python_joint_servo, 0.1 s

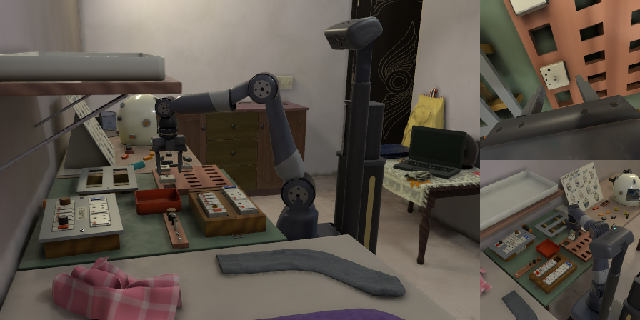R joints 23 25 72 0 83 -115, 479 -180 42, -1 1 -100, -100 -3 1, 62. Torso joints 309. Base. Camera 614 1330 462, -24 -94 -25, -97 25 1
arm.servo_j([0.407, 0.441, 1.261, 0.003, 1.451, -2.008])
arm.gripper.move(0.062)
torso.move(0.309)
base.move(0.000, 0.000, 0.000)

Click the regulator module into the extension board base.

arm.servo_j([0.417, 0.472, 1.231, 0.000, 1.444, -2.018])
